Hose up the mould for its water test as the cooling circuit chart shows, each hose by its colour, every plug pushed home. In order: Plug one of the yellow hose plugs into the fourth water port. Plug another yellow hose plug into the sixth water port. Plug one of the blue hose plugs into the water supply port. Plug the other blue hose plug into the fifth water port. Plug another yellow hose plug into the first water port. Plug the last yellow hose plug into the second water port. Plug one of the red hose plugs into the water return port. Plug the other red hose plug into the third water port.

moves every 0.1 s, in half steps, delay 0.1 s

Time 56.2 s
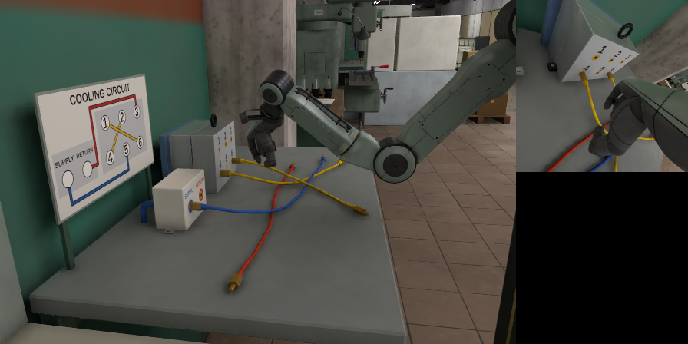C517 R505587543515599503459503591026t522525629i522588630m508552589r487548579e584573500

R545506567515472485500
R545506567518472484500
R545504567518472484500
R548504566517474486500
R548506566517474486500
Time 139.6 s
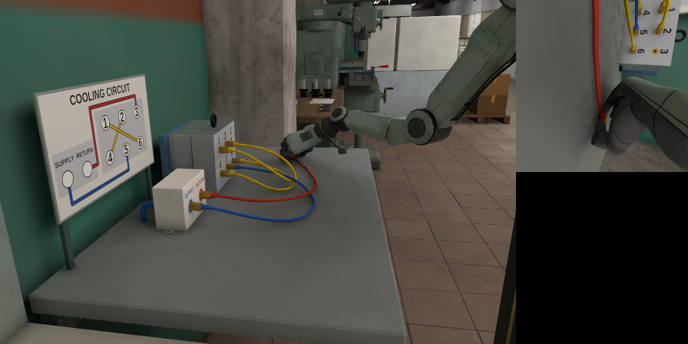C517 R530607634470563572409503459008t522536629i524573631m508552590r486548580e618559535

Rt501509495i502490495m500500497r500500497
R500500500t502517491i503484490m500499496r500500496
hold
Rt502516492i503486492m500500496r500500496
Rt501511495i502491495m500500496
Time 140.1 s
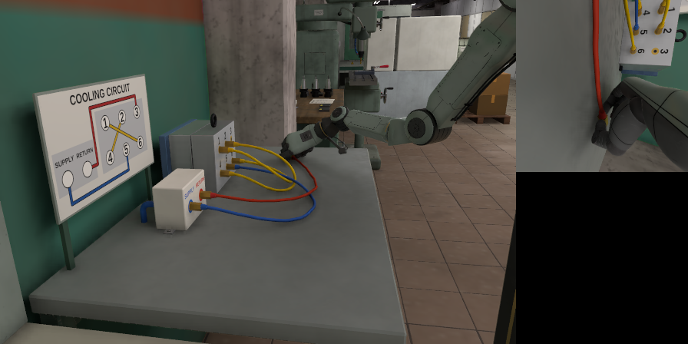C517 R530607634470563572409503459005t523537628i524570629m508551586r486548576e618559535

Rt500506497i501495498m500500496r500500497
Rm500500496r500501497
R501490498m500500496r500501497
R499480497t500509497i501491497m500500496r500501497
R496466494m500501497r500501497
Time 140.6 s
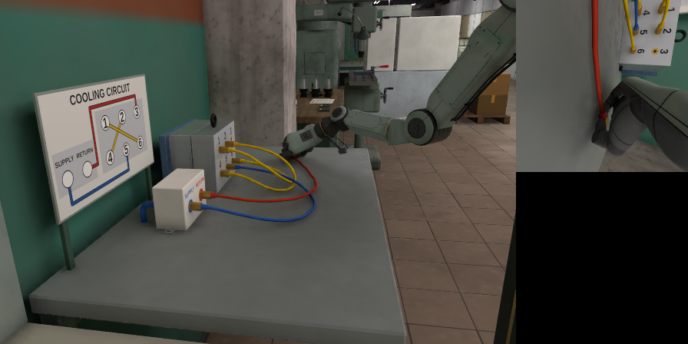C517 R530606634470563572409503460005t523537628i524571630m508552580r486549571e618560535

R493454491501496498500
R488444482500486496500
R481438472498478495500t501512495i502490495m500502499r500502499
R475440461499472493500t501514494i502488494
R470444448499468491500t502516492i503486492m500501499
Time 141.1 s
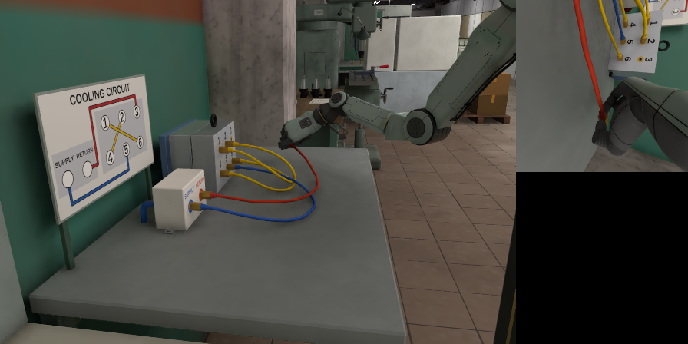C517 R527593629465564569413506451005t522537629i524570630m508553577r486551568e617559535

R464448441499466491500t502518491i503484491
R461450438499464491500t503520490i504483490
R461454438500464489500t503521489i503482489
R460456437500464489500
R460460435502464490500t502521489
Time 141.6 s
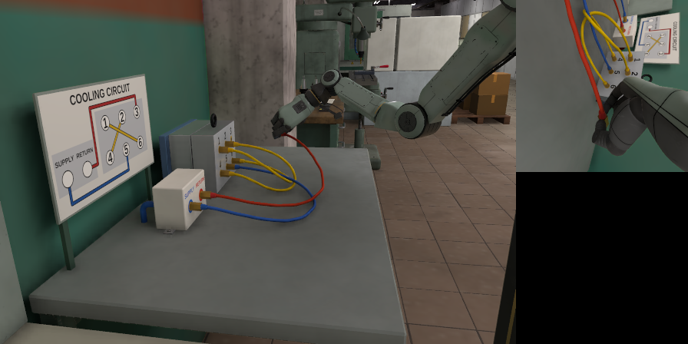C517 R518580615452566557431512428005t522538629i524570630m508554576r486552568e611555538

R459460434501464492500
R457464434503464493500
R456470435504464491500
R451486442503466493500
R445502455504470495500
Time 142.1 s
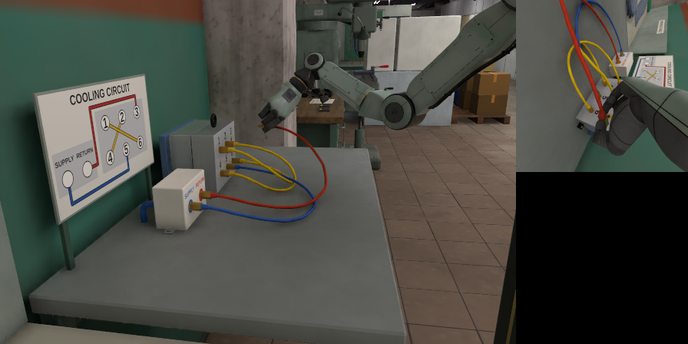C517 R506570596441569542460520410005t522538629i524570630m508554576r486552568e601548540

R446522473504478495500
R448532489502486496500
R460534498
R471528503
R482520501
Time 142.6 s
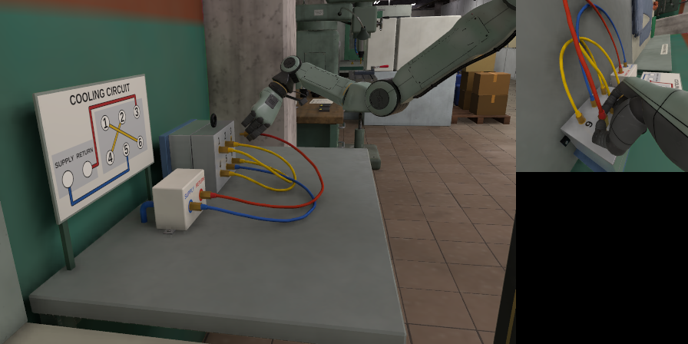C517 R491575587437571531481524405005t522538629i524570630m508554576r486552568e590539541

R488512502
R493508501t502519490i503483490
Rt502515493i503487493m500500499r500500499
Rt501510495i501491495m500501498r500500498
Ri498492496m500500499r500500499
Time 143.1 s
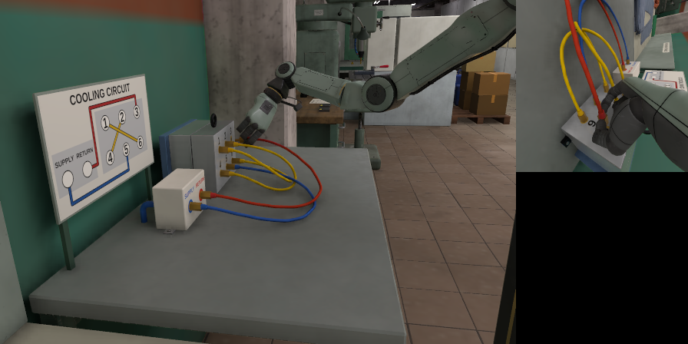C517 R487579588437571531481524405004t522538629i528570631m508554576r486552567e588536542

hold
Rm500500501r500500501
R500500500
R493500501501502503500
R487498501502504505500
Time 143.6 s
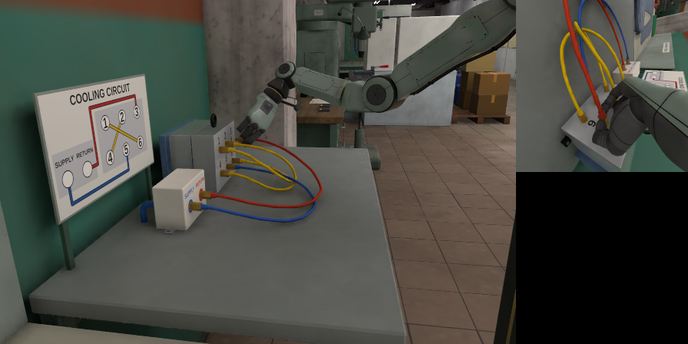C517 R487579588437571531481524405005t522538629i525570631m508554575r486552567e588537542

R487500501
R488500502
R488498503
R489498504500500504500i501490496
R493498501501498509500
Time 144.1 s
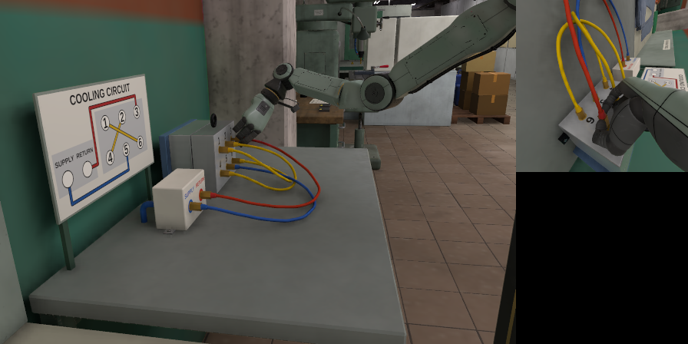C517 R484579588436569533479525405005t522538629i525570631m508555575r486552567e587535542

R493498501502496512500
R490496502503496512500t501513495i502488494
R488496503503496512500t501515494i502486493
R485496504502498510500t501517492i502484491
R484496506501498507500t501519491i502482490
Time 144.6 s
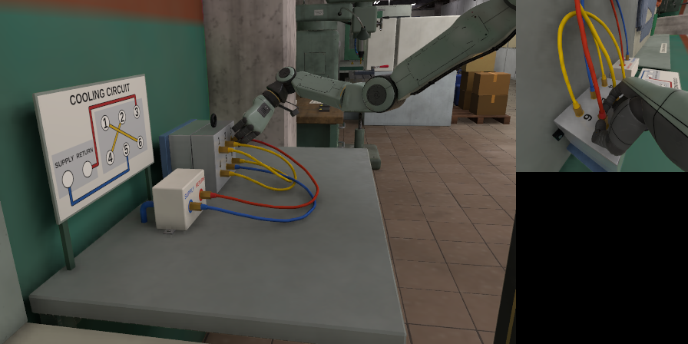C517 R482578589428562531479524405005t523538629i525570631m508555575r486552567e589537542

R482492507t502521490i504481489
R476492509t501522489i503480488
R471494512
R468492513
R486494507
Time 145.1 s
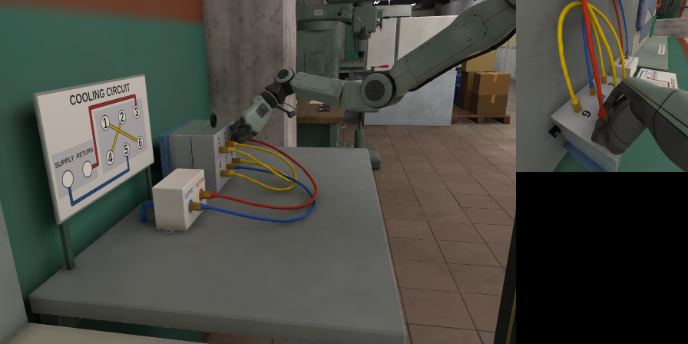C517 R479578590426560530480523405004t524539628i524571632m508555575r486552567e587533543

R499496502
R502498501
hold
hold
R500496500t502517491i504479487
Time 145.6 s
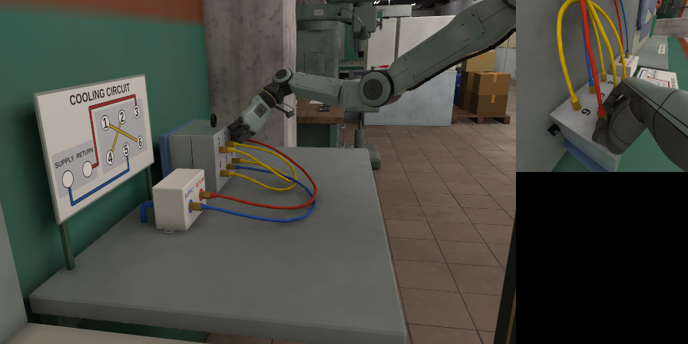C517 R478578590426560531480524405004t523540628i524572633m508555575r486552567e587533543

Rt502519490i504478486
R500498500t501510496i502488494
R503498499t501500500i501500500
Rt500499500
R504500500i500501500
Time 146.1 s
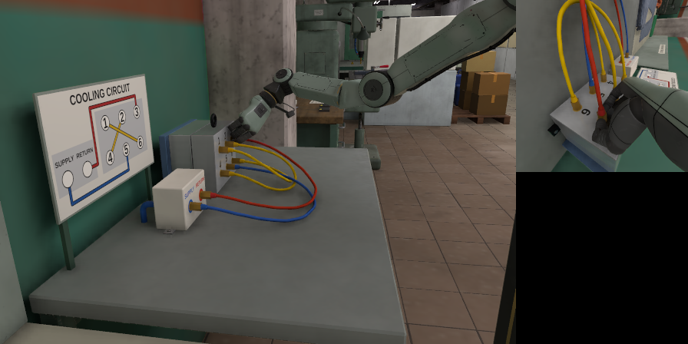C517 R478578590426560531480524405004t523540629i524572633m508555575r486552567e587533543

R505498498t500499499i500501499
R505492498i500501499
R508486497t500494501i500505498m500500501r500500501
R512480497t500492501i499509498m500499506r500498505
R519474497t499490501i498512498m500497509r500499506
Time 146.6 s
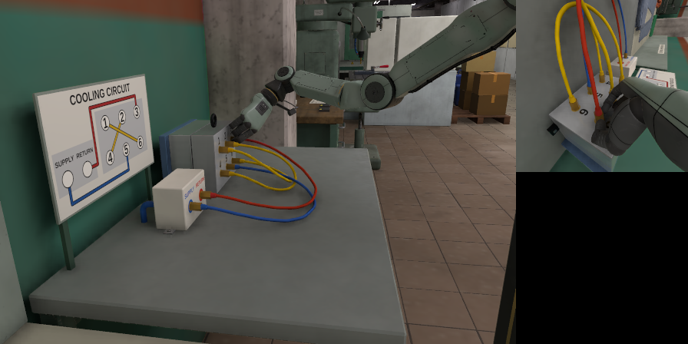C517 R479576590426559531479524405009t523537628i524575632m508555575r486552567e588535543

R526464496t499490500i498510499m500498509r500499506
R535456493t499492501m500500507r500499506
R548450490t499496500m500501505r500499505
R555448489r500498505
R559452488t500501499m500500502
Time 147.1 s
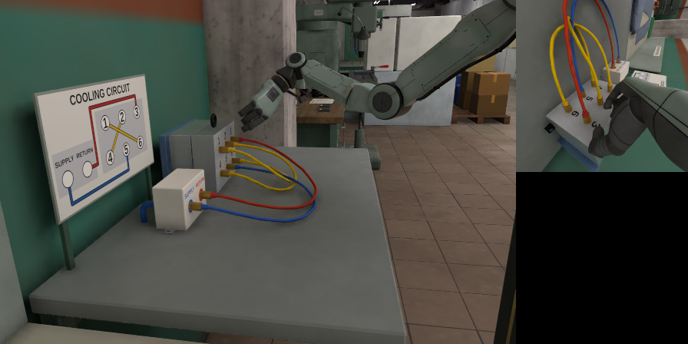C517 R490564587426559531479524405027t522524629i522588631m508553588r486550577e593541541

R559460488
R554468491
R547474492
R538480492
R528484497
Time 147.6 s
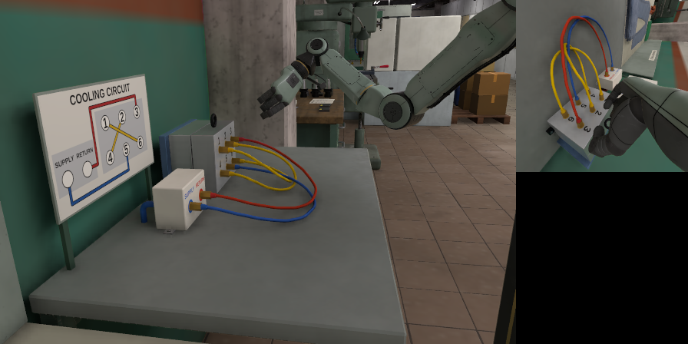C517 R505554584426559531479524405026t522525629i522588631m508553589r486548579e601548539

R519488497
R512494498
hold
R502498501
R500498500
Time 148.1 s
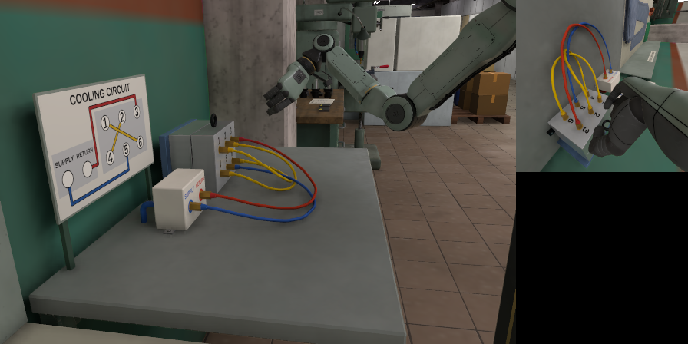C517 R508552584426560531479524405026t522525629i522588631m508553589r486548579e603550539

hold
hold
hold
hold
hold
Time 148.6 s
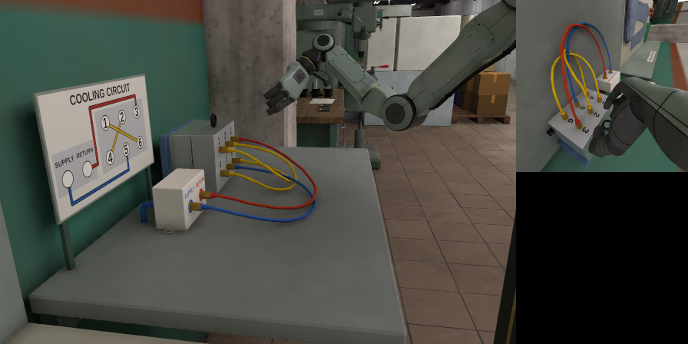C517 R508552584426560531479524405026t522525629i522588631m508553589r486548579e603549539

hold
hold
hold
hold
hold
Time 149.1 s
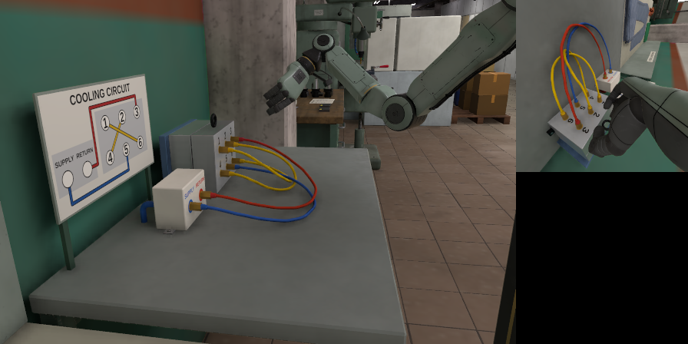C517 R508552584426560531479524405026t522525629i522588631m508553589r486548579e603549539

done
